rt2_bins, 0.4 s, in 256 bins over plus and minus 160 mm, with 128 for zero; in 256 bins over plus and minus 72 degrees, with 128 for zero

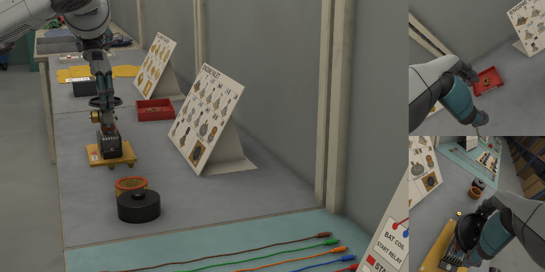R 592 -84 191, 0 -1 -100, -6 -100 1, 106, tips 21 -5 153, 34 121 155, 9 122 154. L 614 337 305, 0 0 -100, -100 5 0, 80, tips 21 -8 153, 34 -108 155, 9 -108 154. Base. Camera 382 -1827 628, 28 91 -31, 95 -31 -3

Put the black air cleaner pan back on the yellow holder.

0 128 128 124 128 128 128 60 128 128 128 128 128 128 128 128 128 128 128 128 128 128 128 85 128 128 128 128 128 128 128 128 128 128 128 128
